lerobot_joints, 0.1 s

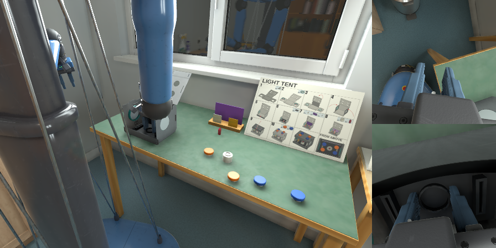R joints -27 3 87 0 -91 47, 416 -47 24, 0 0 -100, -36 -93 0, 47. L joints 23 -6 134 0 -110 22, 392 347 230, 28 12 -95, 69 -71 12, 30. Torso joints 707. Base. Camera -435 -394 528, 87 17 -47, 20 -98 2
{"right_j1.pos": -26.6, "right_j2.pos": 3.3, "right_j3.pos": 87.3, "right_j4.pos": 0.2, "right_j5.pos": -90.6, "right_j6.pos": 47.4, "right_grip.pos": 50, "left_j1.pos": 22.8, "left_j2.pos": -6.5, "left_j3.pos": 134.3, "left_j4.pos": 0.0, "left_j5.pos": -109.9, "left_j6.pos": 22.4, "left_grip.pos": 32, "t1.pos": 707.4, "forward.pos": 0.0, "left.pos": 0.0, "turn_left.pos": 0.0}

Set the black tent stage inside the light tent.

{"right_j1.pos": -26.5, "right_j2.pos": 3.0, "right_j3.pos": 86.9, "right_j4.pos": 0.5, "right_j5.pos": -89.6, "right_j6.pos": 47.4, "right_grip.pos": 40, "left_j1.pos": 22.8, "left_j2.pos": -6.5, "left_j3.pos": 134.3, "left_j4.pos": 0.0, "left_j5.pos": -109.9, "left_j6.pos": 22.4, "left_grip.pos": 32, "t1.pos": 707.4, "forward.pos": 0.0, "left.pos": 0.0, "turn_left.pos": 0.0}
